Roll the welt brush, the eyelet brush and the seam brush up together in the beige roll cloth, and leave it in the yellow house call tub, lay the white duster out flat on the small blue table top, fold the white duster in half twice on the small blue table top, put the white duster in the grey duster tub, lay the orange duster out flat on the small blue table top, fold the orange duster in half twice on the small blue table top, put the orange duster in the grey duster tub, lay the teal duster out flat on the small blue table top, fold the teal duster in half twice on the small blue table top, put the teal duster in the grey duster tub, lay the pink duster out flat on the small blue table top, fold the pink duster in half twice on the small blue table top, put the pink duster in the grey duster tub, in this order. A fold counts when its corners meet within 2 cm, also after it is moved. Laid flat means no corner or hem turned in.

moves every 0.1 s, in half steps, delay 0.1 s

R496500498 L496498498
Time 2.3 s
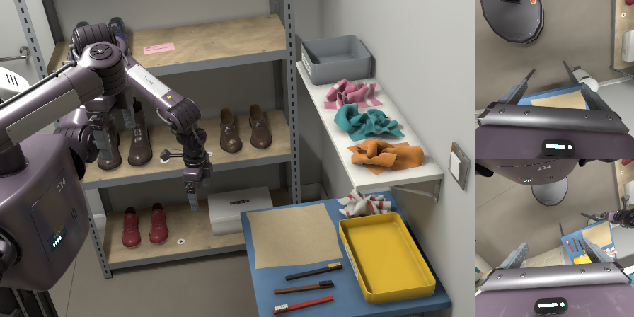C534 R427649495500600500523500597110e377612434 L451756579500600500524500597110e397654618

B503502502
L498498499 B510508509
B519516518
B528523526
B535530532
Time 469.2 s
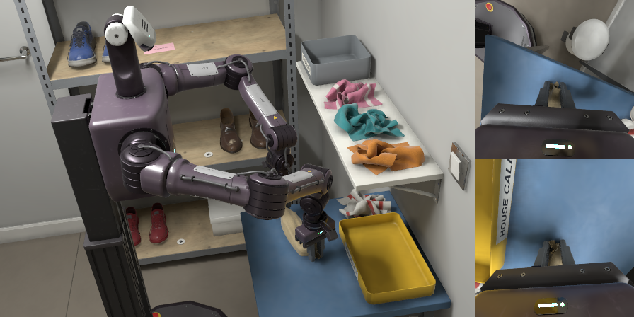C534 R533799551500600500414500449021e499692497 L512798604500600499591500540020e482695662

R498498500500500500497 L498500500500500500497
L498500500500500500497
R498498500500500500497 L498500500500500500497
hold
R498498500500500500497
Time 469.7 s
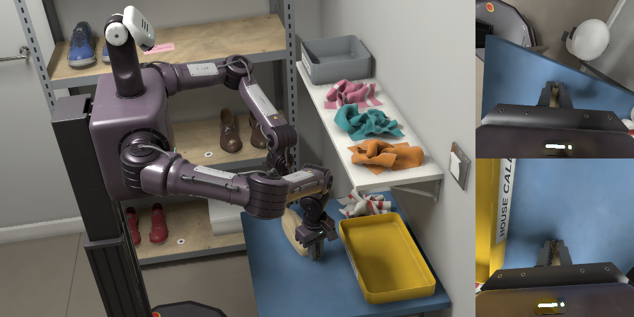C534 R533799551500600500414500449015e499692497 L512798603500600499591500540014e482695662

hold
R498498500500500500497 L498500500500500498497
hold
R498500500500500500497 L498500502500500500497
hold
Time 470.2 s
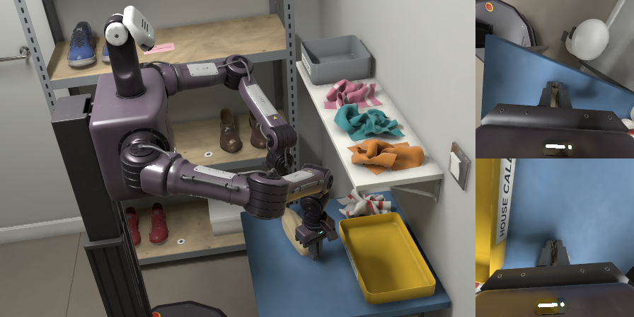C534 R533798551500600500414500449004e499692497 L512798603500600500591500540008e482695662

L498500500500500500497
L498500500
R498500500500500500497
hold
hold
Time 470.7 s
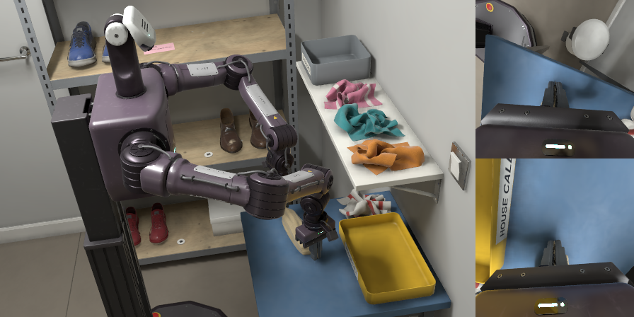C534 R533798551500600500414500449003e499692497 L512798603500600499591500540004e482695662

R498500500500500498506 L498500500500500500506
hold
hold
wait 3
R498496500500500500504 L498498500500500500504
R498490500 L498494500
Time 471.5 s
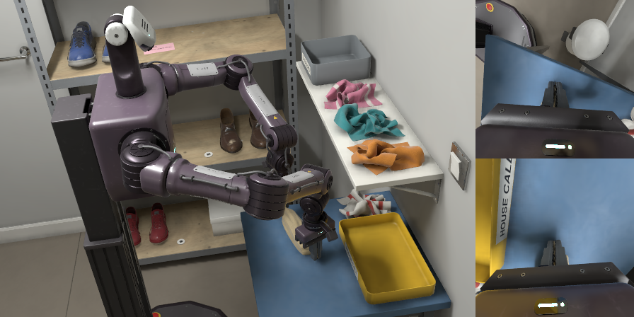C534 R533798551500600500414500449004e498692496 L512798603500600499591500540004e482695662

R498486502500502500500 L498486500
R498482502 L498482500
R498478500500504500500 L498480500502500498500
R498476496500504500500 L500480500502502498500
R499476492500506498500 L507476493502504498500
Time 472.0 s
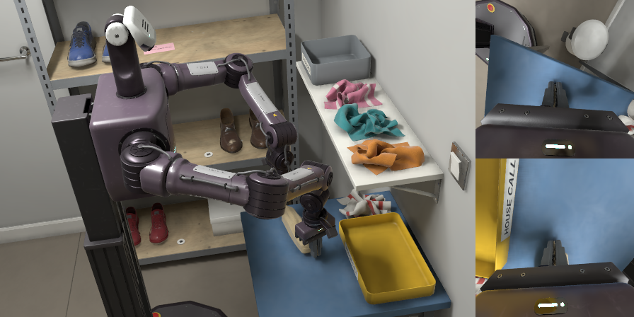C534 R533794551500600500413500451004e498690495 L512794603501600500592499540004e482693662

R500474484500508496500 L512474487502506496500
R503470478503510494500 L514470484503506492500
R503470476503510492500 L516470480503508492500
R503470476503510490500 L516472480503508492500
R501474478503508492500 L516474484501506492500
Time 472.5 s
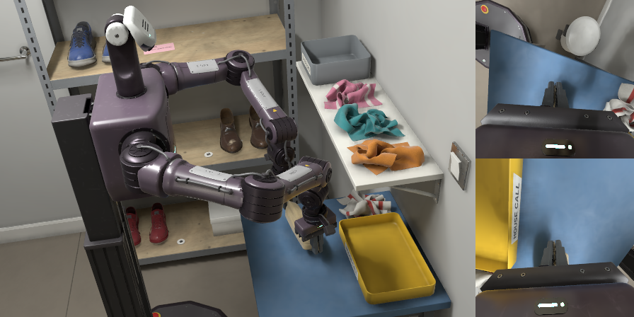C534 R534787546506600502409506458004e495686486 L516787599506600503594494534004e484689658

R500482484501506494500 L512480487501506494500
R499488492500506496500 L505488493500504496500
R500492496 L502494498
L500496500
hold
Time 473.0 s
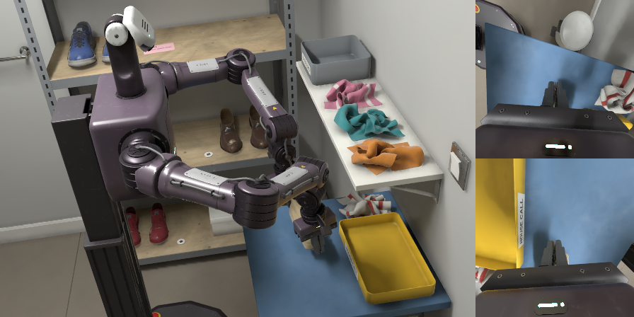C534 R534783542510599502408510463004e493685482 L519784596510599503594490531004e485688657

hold
R501496492500500498500 L501496492500502496500e506490485
R504494480502502496500 L508492481501504494500e509490477
R510490463505504495500e481492470 L516488466501504490500
R514486449505506493500 L524486454502506486500
